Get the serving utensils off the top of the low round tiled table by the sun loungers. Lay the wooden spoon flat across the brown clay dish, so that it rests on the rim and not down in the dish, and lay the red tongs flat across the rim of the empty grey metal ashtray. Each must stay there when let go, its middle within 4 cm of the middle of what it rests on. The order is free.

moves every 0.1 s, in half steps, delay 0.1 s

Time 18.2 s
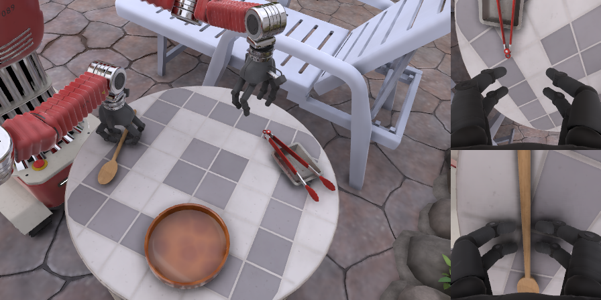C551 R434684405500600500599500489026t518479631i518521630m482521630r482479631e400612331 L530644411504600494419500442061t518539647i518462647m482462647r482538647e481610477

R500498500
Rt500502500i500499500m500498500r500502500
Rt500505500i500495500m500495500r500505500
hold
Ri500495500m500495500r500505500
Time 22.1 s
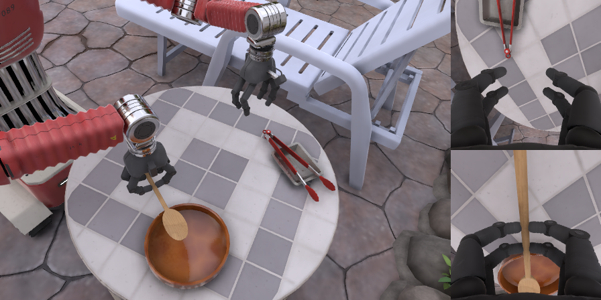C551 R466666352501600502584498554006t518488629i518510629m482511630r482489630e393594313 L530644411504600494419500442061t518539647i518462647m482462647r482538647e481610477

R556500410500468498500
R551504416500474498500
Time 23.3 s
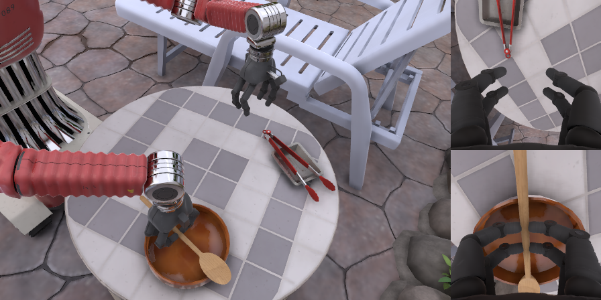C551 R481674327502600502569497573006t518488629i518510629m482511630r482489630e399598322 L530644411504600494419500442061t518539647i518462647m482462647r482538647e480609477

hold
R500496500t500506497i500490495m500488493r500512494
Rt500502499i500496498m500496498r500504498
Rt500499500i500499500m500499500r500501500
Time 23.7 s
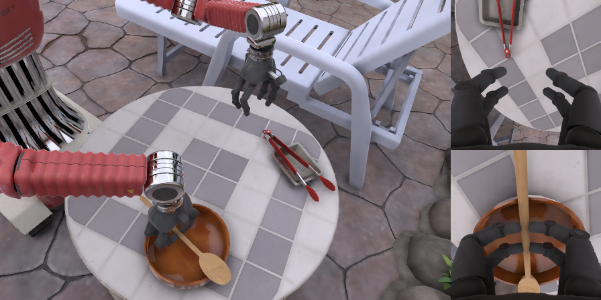C551 R481674327502600502569497573006t518488629i518510630m482511630r482489630e399598322 L530644411504600494419500442061t518539647i518462647m482462647r482538647e481609477

Ri500501500m500501500r500499500
Rt500499500
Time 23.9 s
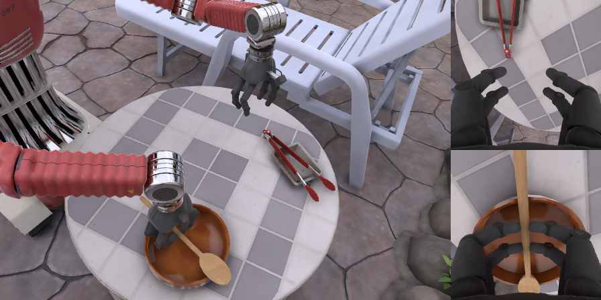C551 R481674327502600502569497573009t518487630i518511630m482512631r482488630e399598322 L530644411504600494419500442061t518539647i518462647m482462647r482538647e481609477

Ri500501499m500501499r500499499
Rt500497499i500502499m500502499r500498499
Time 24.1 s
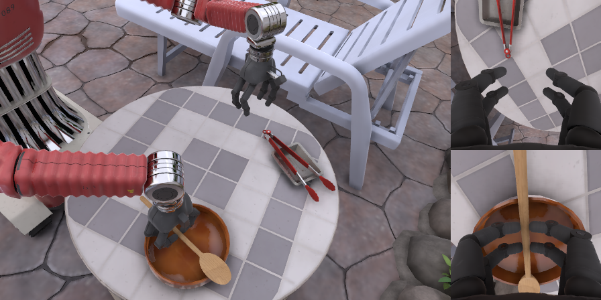C551 R481674327502600502569497573010t518486630i518512630m482513631r482487631e399598322 L530644411504600494419500442061t518539647i518462647m482462647r482538647e480609477

Rt500492501i500508500m500507500r500492500
Rt500492500i500509500m500508500r500491500
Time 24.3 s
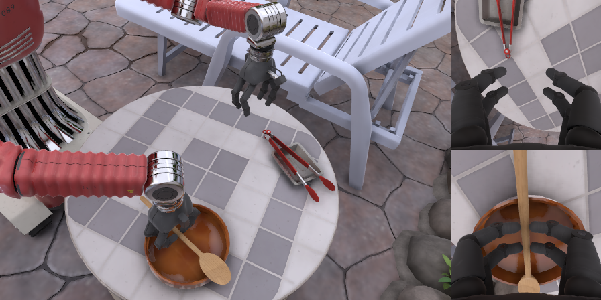C551 R481674327502600502569497573013t518485629i518513629m482514630r482486630e399598322 L530644411504600494419500442061t518539647i518462647m482462647r482538647e480609477

Rt500496501i500507501r500494501
Rm500503500
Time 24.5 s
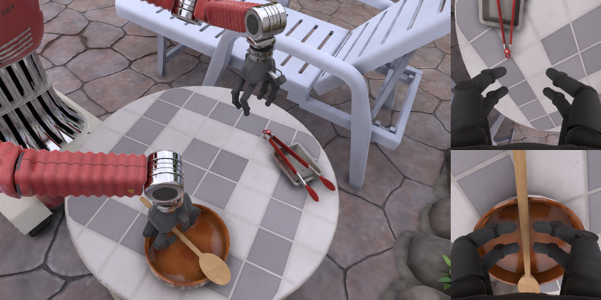C551 R481674327502600502569497573025t518479630i518519630m482519630r482480630e399598322 L530644411504600494419500442061t518539647i518462647m482462647r482538647e480609477

hold
R498494500
R498486500
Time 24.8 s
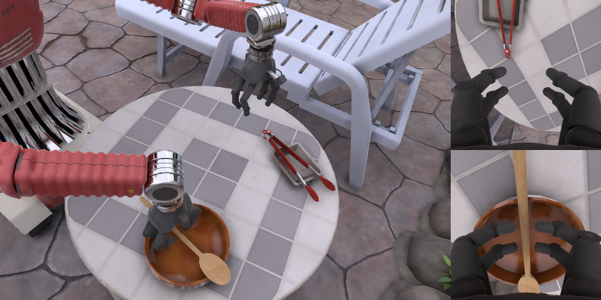C551 R481674327502600502569497573026t518479630i518521630m482521630r482479631e399598322 L530644411504600494419500442061t518539647i518462647m482462647r482538647e480609477

R498474500
R494452501e493472479
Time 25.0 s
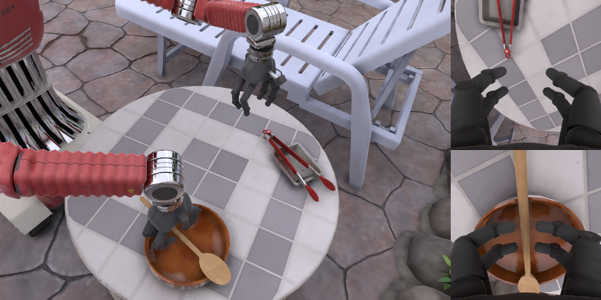C551 R481673327502600502569497573026t518479630i518521630m482521630r482479631e399598322 L530644411504600494419500442061t518539647i518462647m482462647r482538647e480609477

R486434502e488462467
R469422506e473458451
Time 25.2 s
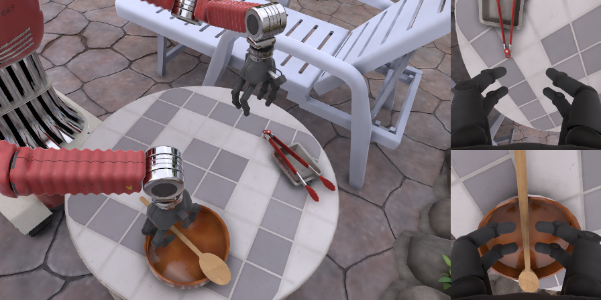C551 R481669327502600502569497573026t518479630i518521630m482521630r482479631e399595320 L530644411504600494419500442061t518539647i518462647m482462647r482538647e481610477

R452422515t500499500i500501500m500501500r500499500
R436428519t500495500i500505500m500505500r500495500
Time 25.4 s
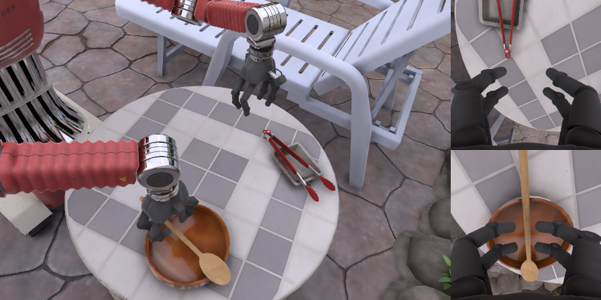C551 R478662327502600501569497573026t518479630i518521630m482521630r482479631e396591315 L530644411504600494419500442061t518539647i518462647m482462647r482538647e481610477

R428440520t500492500i500508500m500508500r500492500
R426446520500500502500t500490501i500510500m500510500r500490500
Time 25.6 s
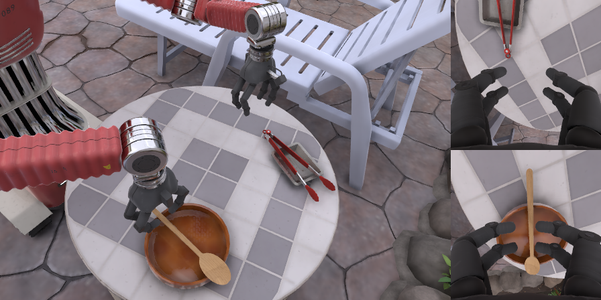C551 R472654329503600501569497573029t518478630i518522630m482522630r482478631e391587309 L530644411504600494419500442061t518539647i518462647m482462647r482538647e481610477

R432452519e458474461
R450464515
